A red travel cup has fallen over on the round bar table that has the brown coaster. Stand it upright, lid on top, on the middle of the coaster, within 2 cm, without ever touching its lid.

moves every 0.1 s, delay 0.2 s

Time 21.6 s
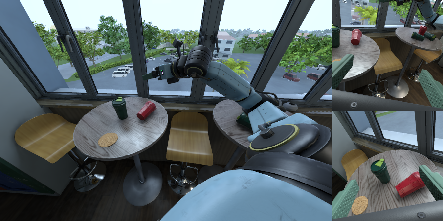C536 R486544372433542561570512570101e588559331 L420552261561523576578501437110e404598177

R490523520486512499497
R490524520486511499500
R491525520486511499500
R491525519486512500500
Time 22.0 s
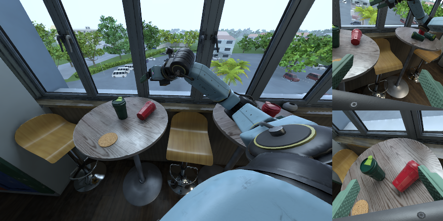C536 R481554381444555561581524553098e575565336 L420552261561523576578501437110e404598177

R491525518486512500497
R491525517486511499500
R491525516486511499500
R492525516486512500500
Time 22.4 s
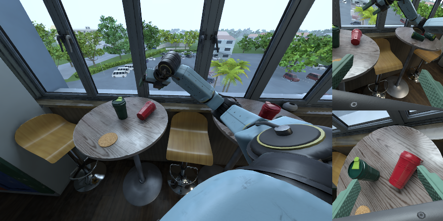C536 R477566389455569556589533531095e562569339 L420552261561523576578501437110e404598177

R492525515486512500497
R493524514487511499500
R493524512487511499500
R494523511486512500500
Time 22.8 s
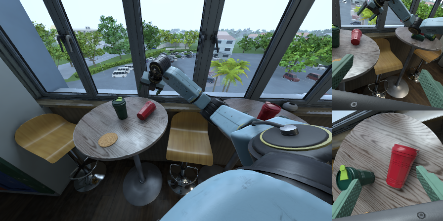C536 R473577396465581547593536508092e551570340 L420552261561523576578501437110e404598177

R494522510486512500497
R495521508486511499500
R495520506487511499500
R496517504488511500500
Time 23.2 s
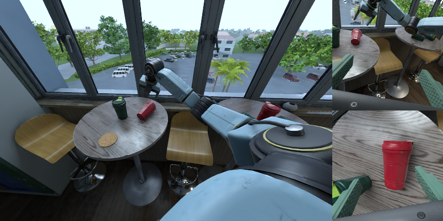C536 R470587400473590534593534484089e541569340 L420552261561523576578501437110e404598177

R497514502489510500497
R498511501491508499500
R498508501493505499500
R499504500496503500500
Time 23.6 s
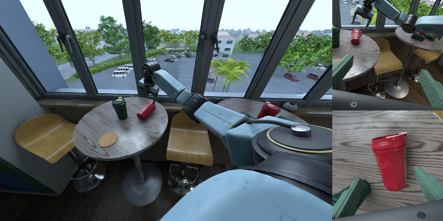C536 R469594402478595521589528464086e532566340 L420552261561523576578501437110e404598177

R500501500
hold
R501500500500500500500
R500500500500500500512
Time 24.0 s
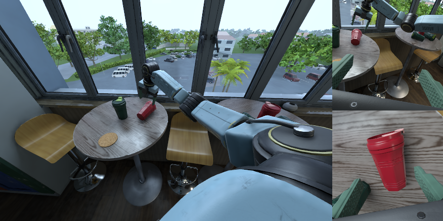C536 R468596402479596517587526459086e529565341 L420552261561523576578501437110e404598177

R497505499499500499500
R494513498
R492521497499501498500
R491529497498501496500
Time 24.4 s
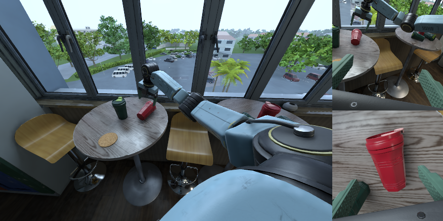C536 R468598402480597516588525459098e528564340 L420552261561523576578501437110e404598177

R491532499498501496500
R493533501498500496500
R496531502499500497500
R497526502
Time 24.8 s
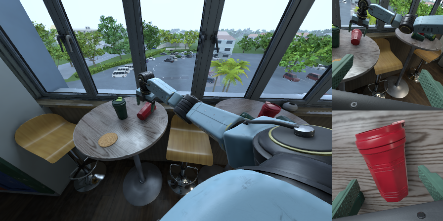C536 R464610401485598513588519457098e523566338 L420552261561523576578501437110e404598177

R497519502
R498513502
R499507502500500500500
hold
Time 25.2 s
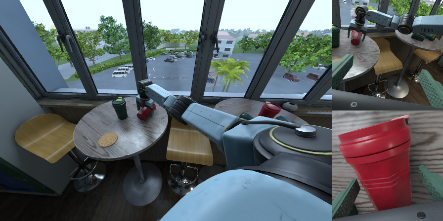C536 R463621402487598512588517457098e517565337 L420552261561523576578501437110e404598177

R500500500
R500501500500500500460
R500501500500500500460
R500500500500500500460
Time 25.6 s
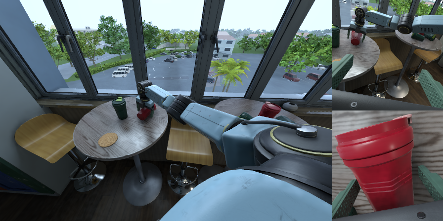C536 R462622402487598512589517457098e516565336 L420552261561523576578501437110e404598177

R500500500500500500460
R501500500500500500490
R501500500500500500490
R500500500500500500490
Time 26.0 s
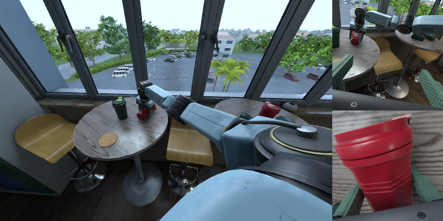C536 R462622402487598512589517457071e516565336 L420552261561523576578501437110e404598177

hold
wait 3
R499492500502498501500
R499485499505496502500
R499483497508492504500
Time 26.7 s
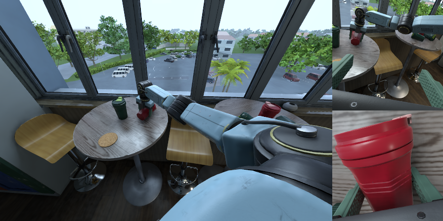C536 R462622402487598513589517457071e516565336 L420552261561523576578501437110e404598177

R498484495511489505500e528522499
R497485494512488505500e526521497
R496487494512488506500
R496489494512488506500
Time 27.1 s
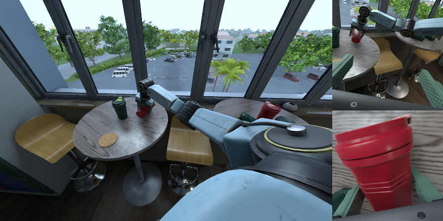C536 R462615400478595524592528472071e526572337 L420552261561523576578501437110e404598177

R496490493512488506500
R495490492512488505500
R495491492512488505500
R495492492512489506500
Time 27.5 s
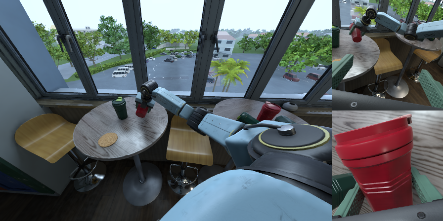C536 R460610398465587536592539496071e537579335 L420552261561523576578501437110e404598177

R495492491512489506500
R495492490512488506500
R494492490512488506500
R493493490512488505500
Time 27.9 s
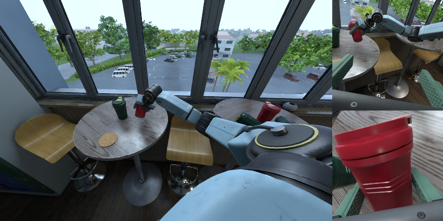C536 R458606394451575543587546519071e546583333 L420552261561523576578501437110e404598177

R494493490512488505500
R494494489512488506500
R493494489512489506500
R492494489512489506500
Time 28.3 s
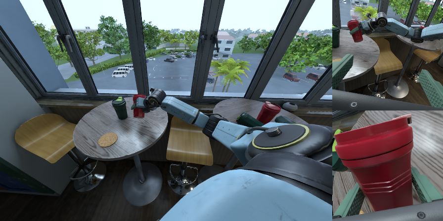C536 R455603389436562546577547543071e554585331 L420552261561523576578501437110e404598177

R493494489512488505500
R493494488512488505500
R492494487512488506500
R492495487512488506500
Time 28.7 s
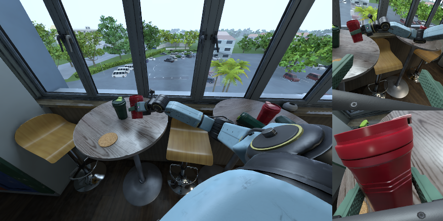C536 R452600384424548544564543564071e560586329 L420552261561523576578501437110e404598177

R492495487513488506500
R491496487512488505500
R491496486512488505500
R490495485512488506500
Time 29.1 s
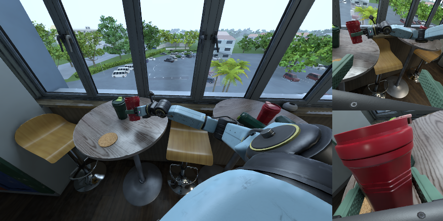C536 R448598378413533536547534582071e564586328 L420552261561523576578501437110e404598177

R489495485512488506500
R490496487511490505500
R491497488509492504500
R492498488509491504500e493460521
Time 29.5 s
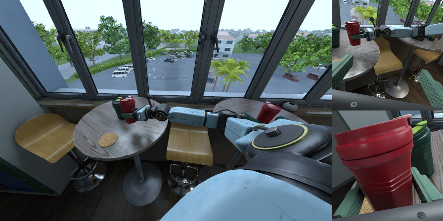C536 R443596372405519525529521594071e566579332 L420552261561523576578501437110e404598177

R490498487510490505500e487464519
R486499481510489505500e482480512
R478502475509491504500
R471504473507494502500
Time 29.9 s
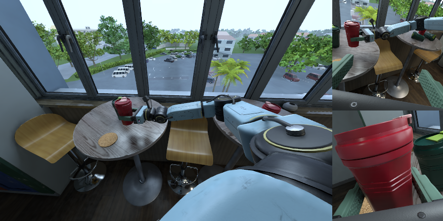C536 R439595366401509513514508599071e562565340 L420552261561523576578501437110e404598177

R464508472503497501500
R461512474
R464517480
R472519486
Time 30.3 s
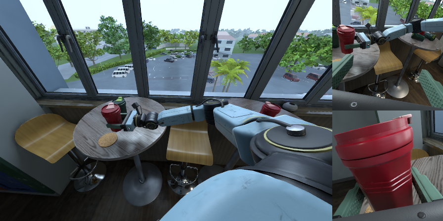C536 R423599353400505506506500600071e549573339 L420552261561523576578501437110e404598177

R483520492
R492517497
R497509499
hold
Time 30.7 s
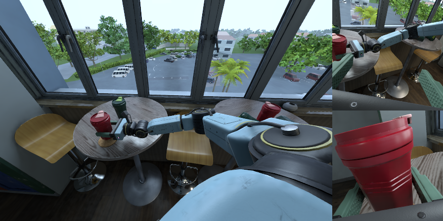C536 R415606349400505506506500600071e541578336 L420552261561523576578501437110e404598177

hold
hold
R500501499
R500504498
R499505498
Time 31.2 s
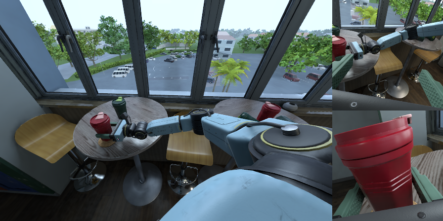C536 R414607349400505506506500600071e539579335 L420552261561523576578501437110e404598177

R499505498
R500505498
R500505498
R500504499
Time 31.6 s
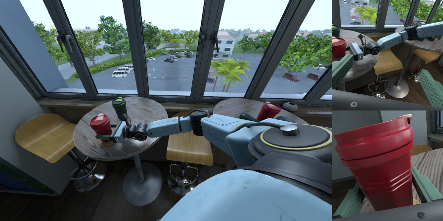C536 R414609348400505506506500600071e538580335 L420552261561523576578501437110e404598177

R500504500
R500505500
R500500500
hold
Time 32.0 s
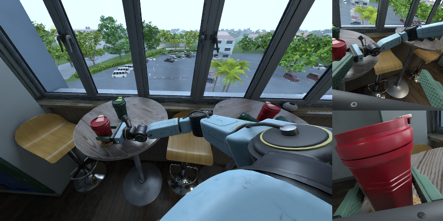C536 R414611348400505506506500600071e538580334 L420552261561523576578501437110e404598177

hold
hold
hold
hold
R500500500500500500534
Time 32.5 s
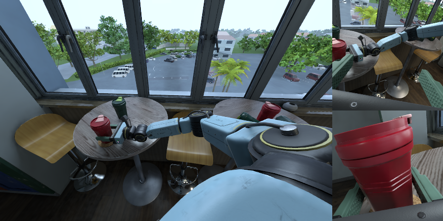C536 R414611348400505506506500600071e538580334 L420552261561523576578501437110e404598177

hold
hold
hold
hold
hold
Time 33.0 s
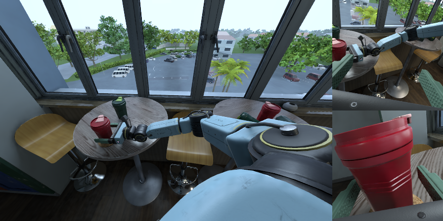C536 R414611348400505506506500600103e538581334 L420552261561523576578501437110e404598177

R504500500
R511499500
R520499499
R529498497
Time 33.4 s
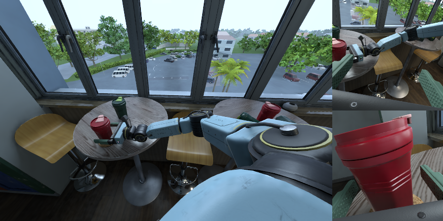C536 R415611348400505506506500600105e539580334 L420552261561523576578501437110e404598177

R537495497
R542492497
R538489497
R528487498500499500500
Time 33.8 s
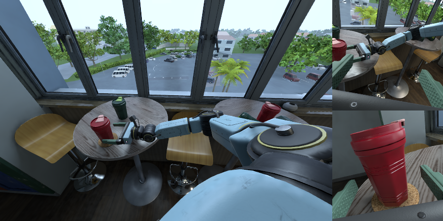C536 R427609347400505506506500600105e552580335 L420552261561523576578501437110e404598177

R516490499
R507495499
hold
hold
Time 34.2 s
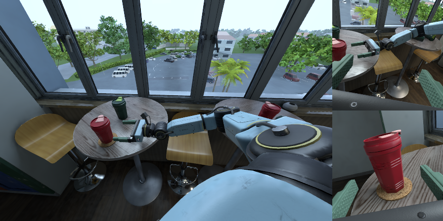C536 R440604346400505506506500600105e564575335 L420552261561523576578501437110e404598177

hold
hold
hold
hold
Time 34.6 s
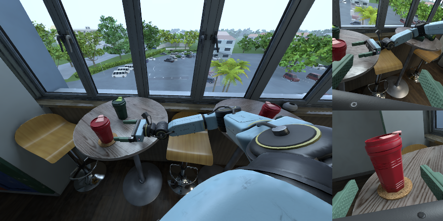C536 R440604346400505506506500600105e565575335 L420552261561523576578501437110e404598177

hold
hold
hold
hold
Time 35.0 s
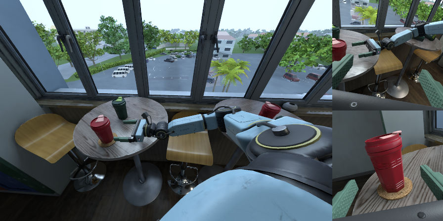C536 R440604346400505506506500600105e565575335 L420552261561523576578501437110e404598177

done
